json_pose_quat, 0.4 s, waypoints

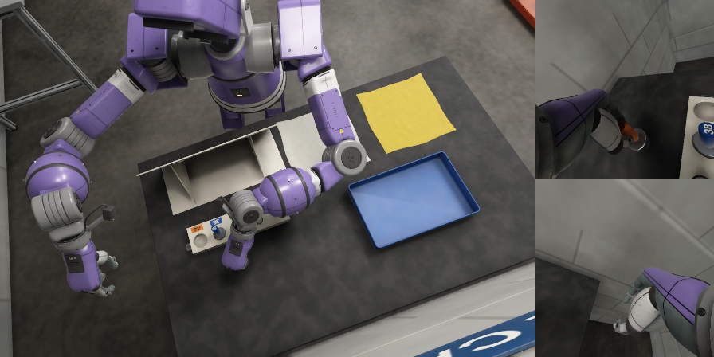R 601 -280 323, 0 0 -100, 100 0 0, 20, tips 15 22 124, 15 72 126, 7 43 74, -10 40 66. L 536 -26 105, 0 0 -100, -92 40 0, 5, tips 15 -33 123, 16 -61 124, 7 -45 63, -10 -43 56. Base. Camera 698 154 1092, -38 -8 -92, 3 99 -10
{"right": {"position": [0.601, -0.280, 0.323], "rotation": [0.001, -0.705, -0.709, 0.001], "gripper": 0.020, "thumb": [0.015, 0.022, 0.124], "index": [0.015, 0.072, 0.126], "middle": [0.007, 0.043, 0.074], "ring": [-0.010, 0.040, 0.066]}, "left": {"position": [0.536, -0.026, 0.105], "rotation": [0.002, -0.547, 0.837, -0.001], "gripper": 0.005, "thumb": [0.015, -0.033, 0.123], "index": [0.016, -0.061, 0.124], "middle": [0.007, -0.045, 0.063], "ring": [-0.010, -0.043, 0.056]}, "base": [0.000, 0.000, 0.000]}

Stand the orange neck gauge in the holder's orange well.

{"right": {"position": [0.600, -0.280, 0.324], "rotation": [0.000, -0.705, -0.710, 0.000], "ring": [-0.010, 0.040, 0.065]}, "left": {"position": [0.481, -0.127, 0.115], "rotation": [0.003, -0.502, 0.865, -0.004], "gripper": 0.000, "thumb": [0.018, -0.056, 0.114], "index": [0.020, -0.039, 0.115], "middle": [0.007, -0.044, 0.064]}}
